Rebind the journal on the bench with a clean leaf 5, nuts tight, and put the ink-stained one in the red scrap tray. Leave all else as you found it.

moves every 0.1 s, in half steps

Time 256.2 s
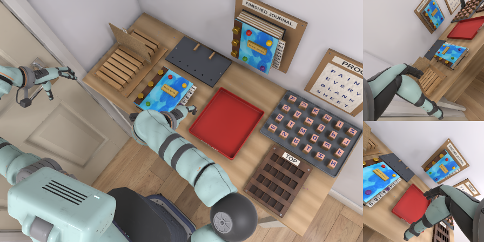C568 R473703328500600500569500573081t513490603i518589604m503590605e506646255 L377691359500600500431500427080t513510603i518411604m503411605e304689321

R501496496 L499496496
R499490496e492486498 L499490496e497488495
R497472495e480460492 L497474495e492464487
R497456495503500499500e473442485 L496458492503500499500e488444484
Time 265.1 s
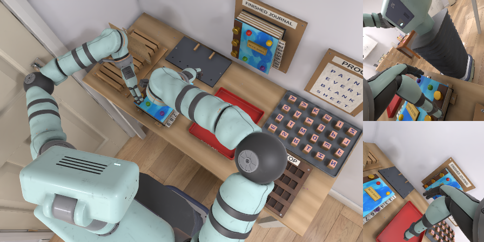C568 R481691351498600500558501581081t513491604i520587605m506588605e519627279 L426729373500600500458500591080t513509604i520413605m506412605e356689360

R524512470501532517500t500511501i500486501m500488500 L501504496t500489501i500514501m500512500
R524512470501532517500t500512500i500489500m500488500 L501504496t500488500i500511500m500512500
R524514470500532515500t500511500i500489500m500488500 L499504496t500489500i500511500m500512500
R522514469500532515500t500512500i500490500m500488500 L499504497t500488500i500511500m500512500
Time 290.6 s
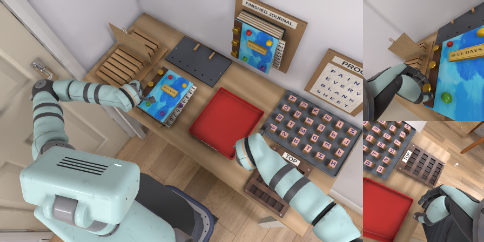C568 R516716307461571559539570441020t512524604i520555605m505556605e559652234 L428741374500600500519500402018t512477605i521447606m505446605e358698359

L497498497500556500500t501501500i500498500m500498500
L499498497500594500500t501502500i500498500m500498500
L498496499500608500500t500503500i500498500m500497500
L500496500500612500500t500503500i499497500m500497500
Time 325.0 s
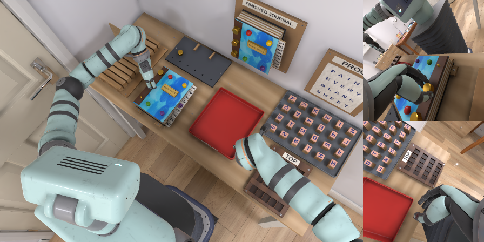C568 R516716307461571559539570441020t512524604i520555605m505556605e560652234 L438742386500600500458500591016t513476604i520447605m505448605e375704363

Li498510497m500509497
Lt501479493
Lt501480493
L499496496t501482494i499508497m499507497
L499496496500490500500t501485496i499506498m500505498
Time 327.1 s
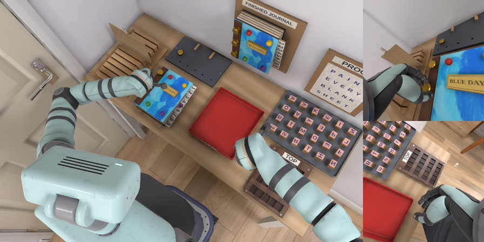C568 R516716307461571559539570441020t512524604i520555605m505556605e560652234 L438742386501600500519500402017t512476604i521446605m504446605e368712358

L499496496499544502500t500501500i500498500m500499500
L499498497500588500500t500502500i500498500m500498500
L499498497501606498500t500503500i500498500m500498500
L501496498501610498500t500504500i500497500m500497500
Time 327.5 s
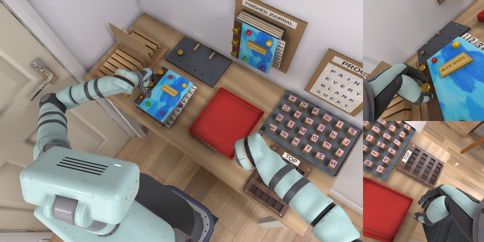C568 R516716307461571559539571441020t512524604i520555605m505556605e560652234 L437742386500600499455499410022t512478604i521443606m504443605e357712353

L501496498501612498500t500502500
L500496500500610500500
L500496500500608500500i499499500e496490501
L500496500499608497500t500501500m501500500
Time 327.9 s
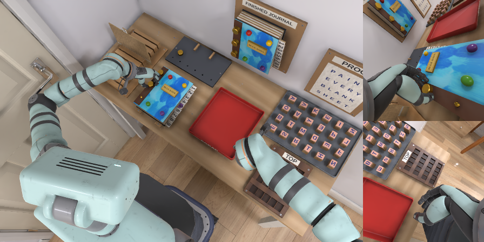C568 R516716307461571559539571441020t512524604i520555605m505556605e560652234 L438742386499600500404498473026t512480604i521441606m504441605e349708351

L500496500499610497500
L499498497500610500500e557506531
L501496498500610500500
L501496496500610500500t500497501i500504500m500504500
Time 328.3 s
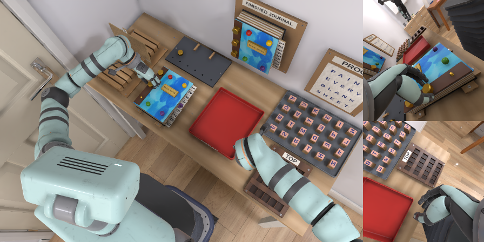C568 R516716307461571559539570441020t512524604i520555605m505556605e560653234 L438742386500600500415500553027t512480604i520441606m505441605e360708357

L501494498500610500500t500496501i500506500m500505500
L499496497500588500500t500495500i500506500m500505500
L499496497501508503500t501494498i500502499m500502499
L499496496501430503500t501486495i499505497m500504497
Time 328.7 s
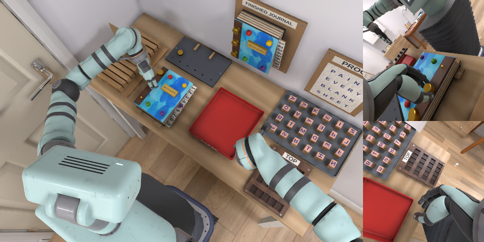C568 R516716307461571559539571441020t512524604i520555605m505556605e560652234 L438742386499600500435500576019t512478605i520446605m505446605e371705362

L497496497502398501500t502482494i499507497m500506497e427524465
L497496497502392501500t504477492i498509497m500508497
L499496496500390500500t506470487i498513495m499512494
L500496494500390500500i498515495m499513494e442500471
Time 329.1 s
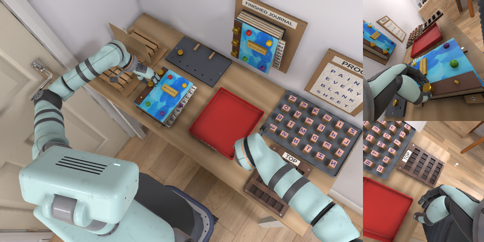C568 R516716307461571559539570441020t512524604i520555605m505556605e559652234 L437742386499600499400499505015t510475604i520447604m505447604e355707354

L500496494500392500500t507470486i498516494m499514493
L502496494500392500500t508472488i497515495m500514494e478496489
L502496494502390501500t508474490i497513496m500512495
L502496494502390501500t508477491i497512496m500511495
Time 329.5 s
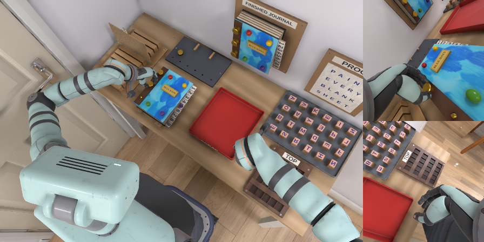C568 R516716307461571559539570441020t512524604i520555605m505556605e560652234 L437742386499600499429498430015t510475604i520446605m505447604e349707351

L502496494501390498500t508481493i499510497m500509497e547522517
L502496494501390498500t507484495i499508497m500507497
L502496494502390501500t506487496i499507498m500506498
L504496495501400503500t503491498i499505499m500504499
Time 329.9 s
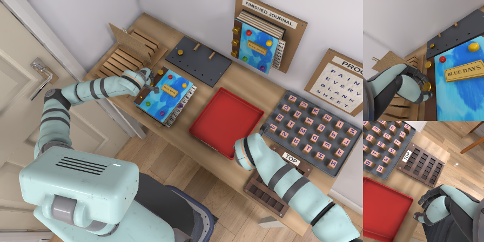C568 R516716307461571559539570441020t512524604i520555605m505556605e559652234 L437742386501600498503498400016t513475604i521445605m505447604e361711356

L505496497502440501500t500498500i499502500m500501500
L504496499502480501500t499501500i500501500m500499500
Lt500501500i500499500
Lt501501500i500498500m500498500
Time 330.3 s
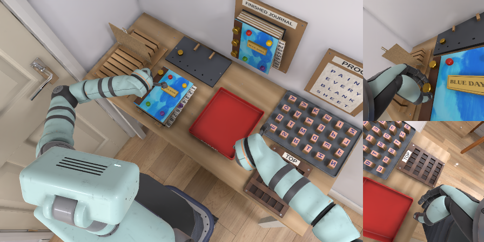C568 R516716307461571559539570441020t512524604i520555605m505556605e560652234 L437742386501600499520499402020t510477604i520444605m505445605e368710358

Lt501502500i500497500m500498500
L501496498t501503500i500497500m500497500
hold
L499496497
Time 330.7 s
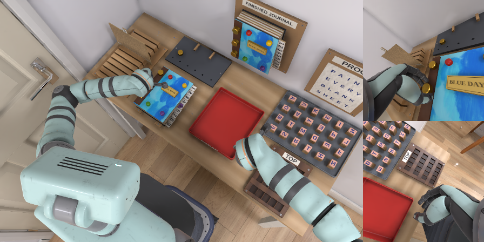C568 R516716307461571559539571441020t512524604i520555605m505556605e560652234 L438742386501600499520499402025t511480604i520441606m505442605e368710359

L496496499t501501500
hold
hold
L499498497500506500500
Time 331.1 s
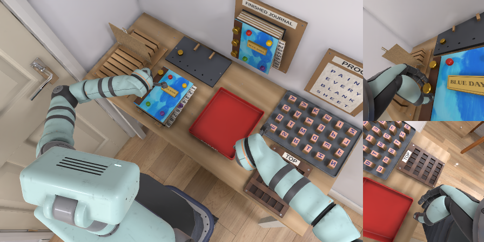C568 R516716307461571559539571441020t512524604i520555605m505556605e560652234 L437742386501600499520499402026t512480604i520441606m505442605e368710359

L499498497500544500500
L499498497500588500500
L498496499501606498500
L498494499501610498500
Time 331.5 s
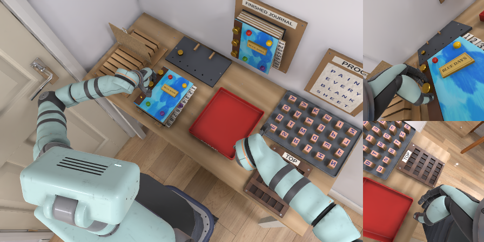C568 R516716307461571559539571441020t512524604i520555605m505556605e560652234 L437742386500600498457498410026t512480604i520441606m505442605e356710354

L498496499501610498500
L500496500501610498500e468486488
L500496500501610498500
L500496500499610497500
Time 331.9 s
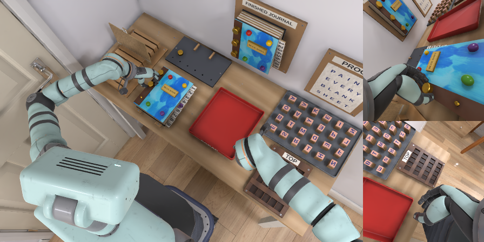C568 R516716307461571559539571441020t512524604i520555605m505556605e560652234 L437742386498600500404498471026t512480604i520441606m505442605e349706351

L500494500499608497500e538506520
L501496498501608498500
L501496496501610498500
L501494496500610500500t501498500i500504500m501502500
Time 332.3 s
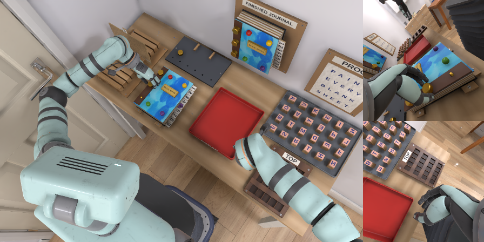C568 R516716307461571559539570441020t512524604i520555605m505556605e560652234 L437742386500600500414500551026t512480604i520441606m505442605e359707357

L501496498500610500500t501496500i500506500m501504500
L501496498500594500500t500496500m500504500
L501494498501516503500t500496500m500504500
L499496497501434503500t500493499i499504499m500502499e456518480
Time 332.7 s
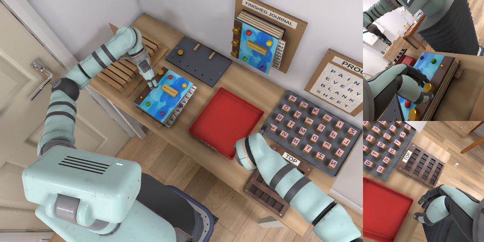C568 R516716307461571559539571441020t512524604i520555605m505556605e560652234 L438742386499600500437500577019t512478605i521446606m505446605e371704362

L495496496502398501500t502478492i498512496m499509496
L494496498502392501500t505467485i497517493m499514493
L499498497500392500500t506472487i497515494m499512494
L499496497500390500500t507477491i497514495m500511495e440498471
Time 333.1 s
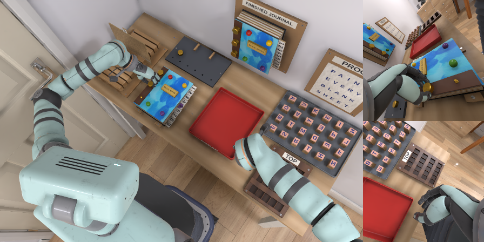C568 R516716307461571559539570441020t512524604i520555605m505556605e560652234 L437742387499600499400499507014t509474603i520447605m505447604e355706355

L499496496500390500500t507480493i497512496m500508497
L501496496501392498500t507483494i498511496m500507497
L501496496501392498500t506485495i498509497m500505498e499504497
L501496496500390500500t505488496i499508497m500504498
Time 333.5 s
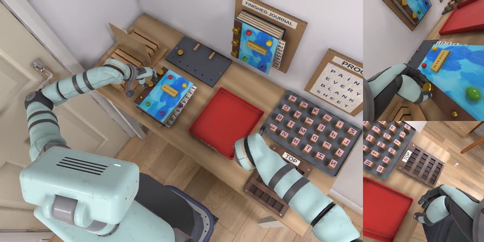C568 R516716307461571559539570441020t512524604i520555605m505556605e560652234 L437742386499600498427499431016t512475604i520446605m505447604e348705351

L501496496502390501500t504489497m500503499
L503496497502390501500
L501496496502390501500t504485495i498511497m500505498
L501496496502398501500t504487496i498508498
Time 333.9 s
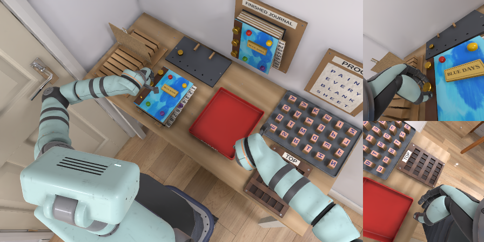C568 R516716307461571559539570441020t512524604i520555605m505556605e560652234 L437742386501600498501498400016t512475604i521446605m505447604e361708357

L503496499504436501500t501496499i499503499m500501499
L503496499502484501500t500501500i500499500m500499500e522506503
L501496498500540500500t500501500m500498500
L501496498500586500500t501502500i500498500m500498500
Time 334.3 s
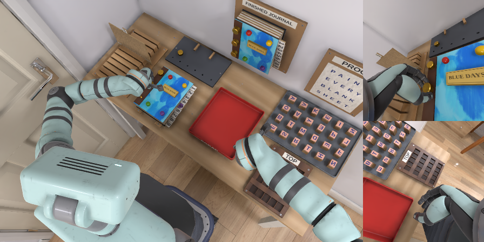C568 R516716307461571559539571441020t512524604i520555605m505556605e559652234 L437742386500600498497498400020t511477604i520444605m505445604e364710357

L499496497503606499500t501502500i500498500m500498500
L499496497503610499500t500502500i500497500m500498500
L500496500501610498500i500498500m500498500
L500496500501610498500t500501500m500499500
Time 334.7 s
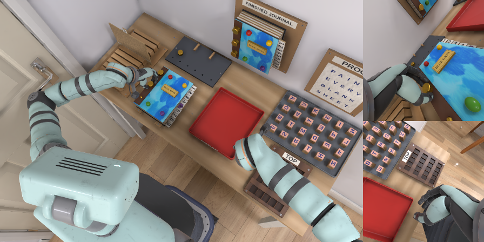C568 R516716307461571559539571441020t512524604i520555605m505556605e560652234 L437742386499600499431499428024t512479604i520442605m505443604e350706352

L500496500501608498500t500501500e492492500
L500496500498608499500m500499501
L500496500498610499500t501501501
L498496499501610498500m501499501
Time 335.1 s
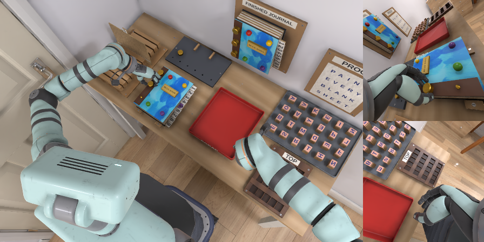C568 R516716307461571559539571441020t512524604i520555605m505556605e560653234 L437742387499600499401499512026t512480604i520441605m505441605e352705354

L499496496501610498500e572508531
L501494496500608500500t500497500i500503500m501503500
L501496496500610500500t500494500i500505500m500505500
L501498498500602500500i500505500m500505500
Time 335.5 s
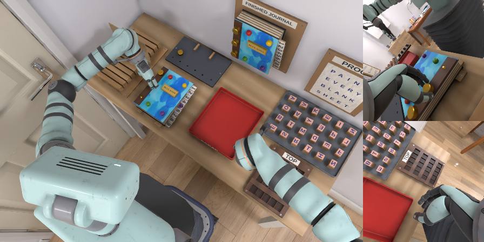C568 R516716307461571559539570441020t512524604i520555605m505556605e560652234 L437742386501600499442501581020t513478605i520445605m506444605e368704361

L501496498501562503500t501489497i499504499m499504498
L499496497503522503500t502478492i498509497m499509496
Lt502474489i498512496m499511495
Lt502477491m500509496
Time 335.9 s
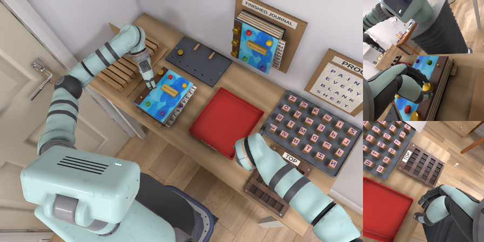C568 R516716307461571559539570441020t512524604i520555605m505556605e560652234 L437742387500600500458500591015t513474604i520446605m505446604e374702363

L499496496500492500500i498512496m500510496
L499496496500454500500t502479492
L499496496499412502500t502480493i498510497m500509497
L499496496499394502500t501482494i499509498m500507498
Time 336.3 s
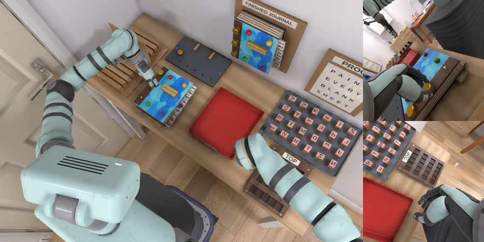C568 R516716307461571559539571441020t512524604i520555605m505556605e560652234 L437742386499600499423499564016t512475604i520446605m505447605e367704361

L499496497502390501500t501484495i499508498m500506498e423516463
L499496497503390499500t502486496i499506498m500505498
L501496498501390498500t502489496i499505498m500504498
L501498498501392498500t502490498i499504499m500504499e456486480
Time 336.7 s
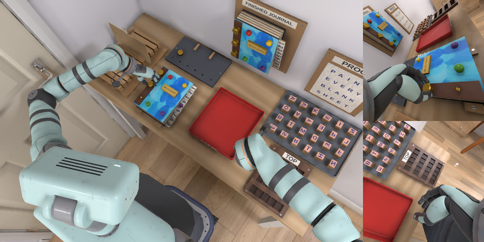C568 R516716307461571559539571441020t512524604i520555605m505556605e560652234 L437742386499600499401499486016t512475604i520446605m505446605e351704353

L501498498500392500500t502491498
L501496498500392500500t502486496i499507498m500506498e498502499
L501496498503392499500
L501498498503390499500t502487496i499506498m500505498
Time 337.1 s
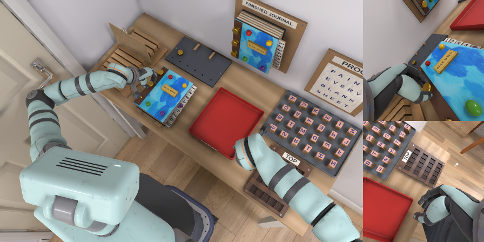C568 R516716307461571559539570441020t512524604i520555605m505556605e560652234 L437742386500600499435499424016t512475604i520446605m505446605e350704353

L501496498500390500500t502488496
L499496497500390500500
L499498497501398503500t502491498i499504499m500503499
L500496500501438503500t500497500i500502500m500501500
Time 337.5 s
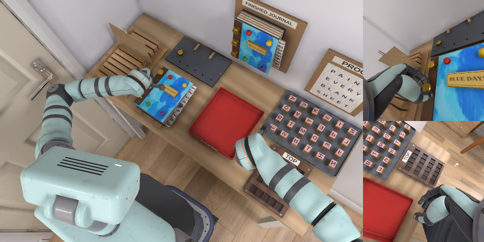C568 R516716307461571559539570441020t512524604i520555605m505556605e560652234 L438742386501600500516500401017t512476604i520446605m505446605e365707359

L500496500501486503500t499500500i500499500m500499500
L497498497499540502500t500501500m500499500
L497498497497586501500t501501500i500497500m500498500
L498498499500606500500t501502500i500497500m500497500
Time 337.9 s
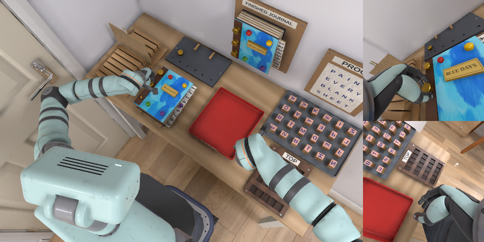C568 R516716307461571559539571441020t512524604i520555605m505556605e560652234 L437742386500600499477499403021t512478605i521444605m505444605e360708357

L498496499501610498500t500503500i500497500m500496500
L499496497501610498500m500498500
L501496498500610500500t500502500e468482488
L500496500498610499500t501501500
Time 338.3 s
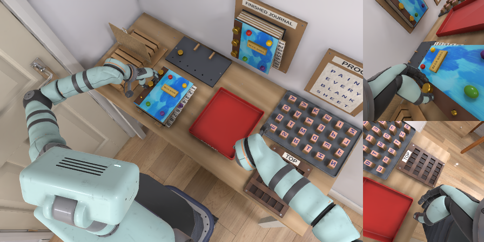C568 R516716307461571559539571441020t512524604i520555605m505556605e560652234 L437742386498600500412498452026t512480605i521441605m505441605e348703352

L500496500499610497500
L500496500499608497500e539516516
L501496498498608499500i499500500
L501496498498610499500
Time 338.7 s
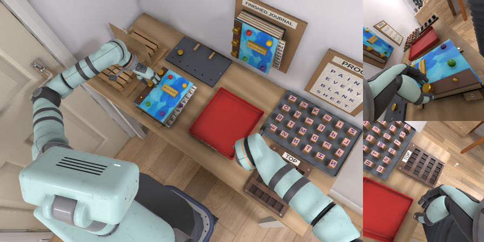C568 R516716307461571559539570441020t512524604i520555605m505556605e560652234 L437742386499600500405499532026t513480605i520441605m505441605e355705355

L501496498500610500500t500496500i500503500m500503500
L501496496500610500500t500494500i500505500m500505500
L501496496500594500500i500505500m500505500
L501496498502516501500t500495498i500502499m500502499
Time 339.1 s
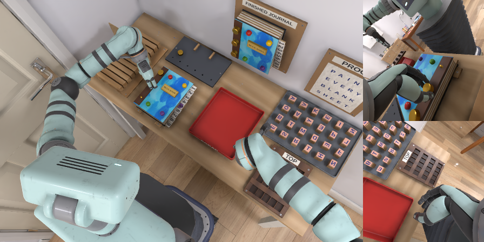C568 R516716307461571559539570441020t512524604i520555605m505556605e560652234 L438742386500600499447501585019t513477605i520445605m505446605e371702362

L499496497501436503500t501486495i499505498m500504497
L495496496499400502500t502479492i498508497m500507496
L497496497500392500500t504475490i498511496m500509496e423512465
L499496497502390501500t506470486i498515495m499513494
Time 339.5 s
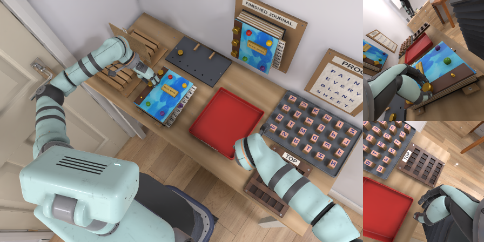C568 R516716307461571559539570441020t512524604i520555605m505556605e560652234 L437742387499600499404499527016t511474603i520445605m505446604e358704357

L501494496502390501500t506470486m499514494
L501494496500390500500t506469486i498517494m499515494e456486480
L501496496501392498500t506471486i498516494m500513494
L501496496501392498500t506473488i498514495m500511495
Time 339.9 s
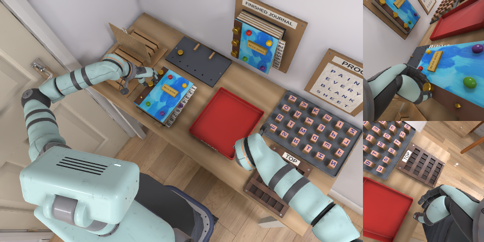C568 R516716307461571559539570441020t512524604i520555605m505556605e560652234 L437742386499600499415499448015t511474604i521446605m505447604e348701352

L501496496500390500500t506477491i497511496m500509496
L501496496500390500500t506481493i497509497m500507497e548526519
L501496496502390501500t505483495i498508498
L503496499502390501500t505485495m500506498
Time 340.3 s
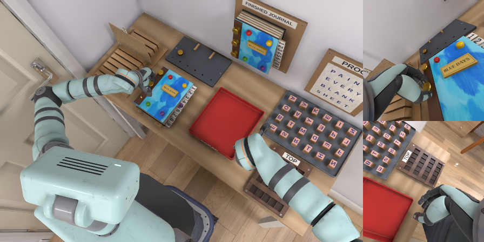C568 R516716307461571559539570441020t512524604i520555605m505556605e560653234 L437742386500600498481498402016t512475604i520445605m505447604e356705356

L503496499502396501500t503489497i499507499m500505499
L503494499504436501500t501496499i499502500m500501500
L502494501504476501500t500500499i500499500m500499500
Lt500501500m500498500
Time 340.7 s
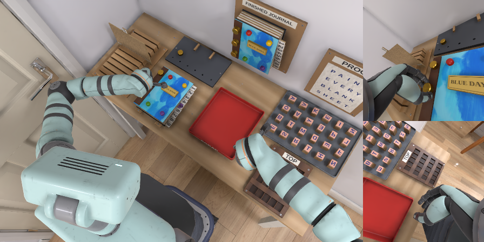C568 R516716307461571559539571441020t512524604i520555605m505556605e560652234 L437741386501600500521500402019t511477604i520445605m505446605e367706360

Li500497500m500498500
Lt501501500i500497500m500497500
Lt501501500
L501498498499508502500t501501499i500500499m500499499
L499498497497546501500t501501499
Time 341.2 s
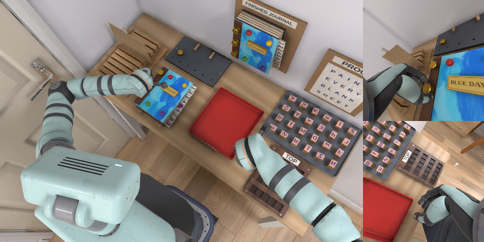C568 R516716307461571559539571441020t512524604i520555605m505556605e560652234 L438741386500600500518500402023t511479604i520442605m505443604e367706360

L499498497498586499500
L496496499501606498500t501502501i500499501m500499501
L496496499501612498500
L498496499501610498500m501499501
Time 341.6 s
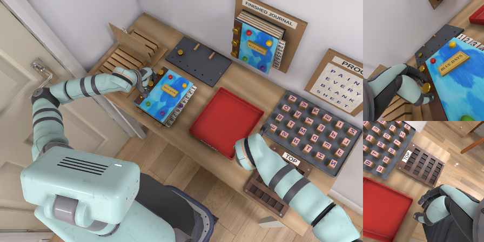C568 R516716307461571559539571441020t512524604i520555605m505556605e560652234 L437742386499600498448498415026t512480604i520442605m505442605e352704354

L500496500501610498500m501499500
L500496500501610498500
L502494501499608496500m500499500
L500494500499608497500e537518516
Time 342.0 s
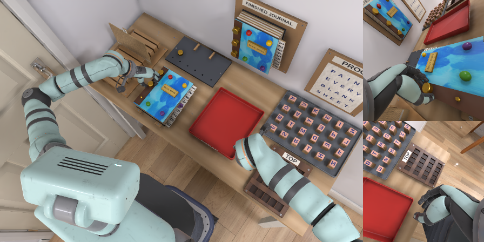C568 R516716307461571559539571441020t512524604i520555605m505556605e560653234 L437742386499600499402499481027t513481605i520441606m506441605e349701353

L501496498501610498500i500499500
L501496498501610498500
L501496498500608500500t500497500i500504500m500502501
L501496498499608502500t500494500i500506500m500504501
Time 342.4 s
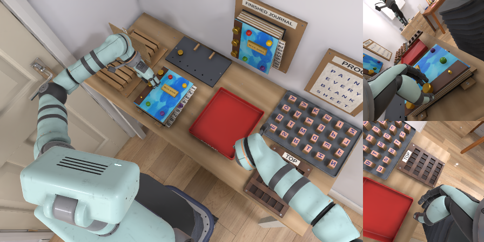C568 R516716307461571559539570441020t512524604i520555605m505556605e560652234 L437741386500600500420500560026t513480605i520441606m505441605e363703359

L501496498499594502500m500505500
L499496497502518501500t500496499i499503499m500503499
L499496497501436503500t501484495i498508497m500507497
L495496496501398503500t503474490i498513495m499511495
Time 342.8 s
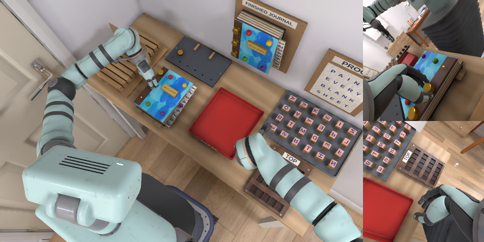C568 R516716307461571559539571441020t512524604i520555605m505556605e560652234 L438741386499600500430500571018t512477604i520446605m505446605e366703361

L497496497502390501500t504476491m499509496e421508465
L499496497500390500500t506475490i498513496m499510496
L499496497500392500500t506477491i498512496m500509496
L499496496502392501500t506480492m500508496e456482480
